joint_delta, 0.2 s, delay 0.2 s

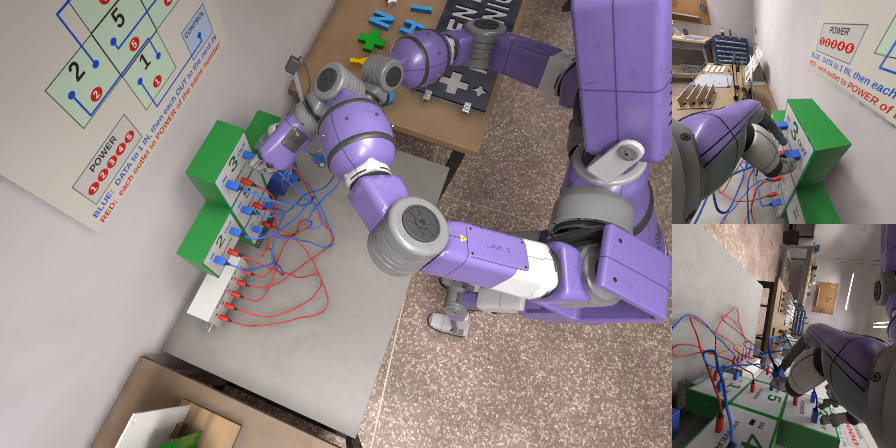R joints 92 32 -64 95 99 -43 -99, 576 58 298, 70 49 -52, -56 83 2, 3, tips 17 34 124, 17 59 126, 7 45 63, -10 43 55. L joints 134 19 -105 77 58 -98 156, 681 148 395, 66 0 -75, -1 -100 -1, 13, tips 15 -27 124, 15 -67 125, 6 -43 74, -10 -41 66. Torso joints 442. Base. Camera 376 478 1094, 13 -33 -93, -93 -36 -1

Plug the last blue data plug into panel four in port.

R501501500501500500501497t502517494i502482493m500500500r500500500 L516485499469545479453499t500500500i500500500m500500499r500500500 B500500500
